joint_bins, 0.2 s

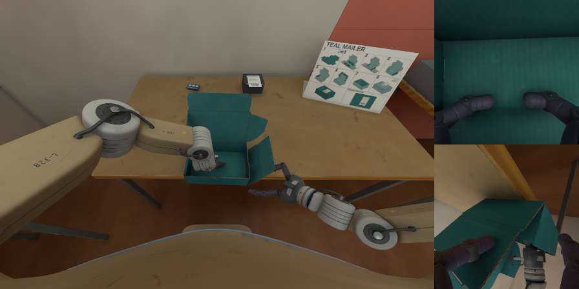R joints 47 57 -124 119 43 -20 -68, 332 -175 86, 66 58 -48, -74 59 -32, 85, tips 0 -23 130, 0 79 144. L joints 74 -9 -121 71 -53 -28 -102, 413 31 -2, 38 -3 -93, -4 -100 1, 34, tips 0 27 126, 0 -23 125. Torso joints 554. Base. Head 0 55. Camera 87 -3 633, 57 0 -82, 0 -100 0

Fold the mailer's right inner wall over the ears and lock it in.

121 112 135 138 148 99 77 172 128 128 128 128 128 128 128 128 128 128 128 128 128 85 128 128 128 128 128 128 128 128 128 128 128 128
